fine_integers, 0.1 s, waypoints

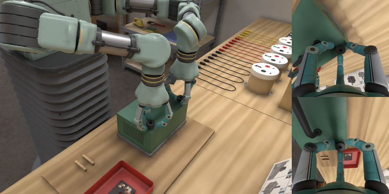R 555 -34 143, 0 0 -100, 82 -57 0, 37, tips 0 -26 146, 24 13 147, -23 13 146. L 553 137 143, 0 0 -100, 16 99 0, 38, tips 0 27 146, 23 -14 146, -23 -14 147. Base. Camera 869 -458 632, -50 63 -60, 77 63 2
55459,-3416,14304,-27851,-14523,-46,3740,0,-2635,14609,2359,1327,14683,-2307,1340,14632,55269,13706,14260,-2573,-31272,3,3802,0,2704,14622,2301,-1368,14642,-2345,-1383,14652,0,0,0

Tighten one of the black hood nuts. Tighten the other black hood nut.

55445,-3446,14353,-18487,-25375,25,2542,0,-1997,14661,1700,940,14690,-1717,980,14690,55258,13715,14247,11573,-29192,-8,2736,0,2159,14621,1804,-1051,14645,-1828,-1003,14658,42,58,6
